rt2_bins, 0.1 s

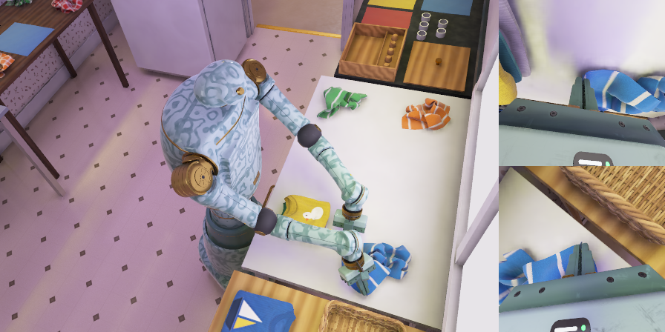R 628 -258 832, 40 -29 -87, -62 -79 -2, 3. L 529 -103 830, 2 -43 -90, 100 1 2, 2. Base. Camera 626 -860 2279, -31 53 -79, 92 36 -11

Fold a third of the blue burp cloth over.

0 128 128 136 133 128 123 243 131 130 135 132 124 130 246 128 128 128
